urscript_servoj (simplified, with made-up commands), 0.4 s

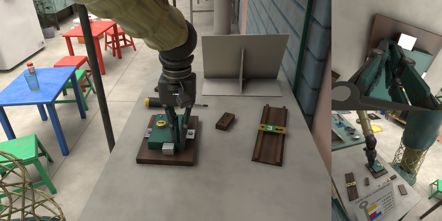R joints 117 31 47 109 -74 -59 -12, 697 -119 861, -2 -1 -100, -97 24 2, 8. Torso joints 612. Camera 638 -699 1276, 4 85 -52, 99 -10 -8
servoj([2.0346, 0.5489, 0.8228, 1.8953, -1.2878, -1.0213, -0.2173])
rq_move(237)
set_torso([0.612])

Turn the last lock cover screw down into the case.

servoj([2.0950, 0.5001, 0.7278, 1.8814, -1.2055, -0.9387, 0.5987])
rq_move(255)
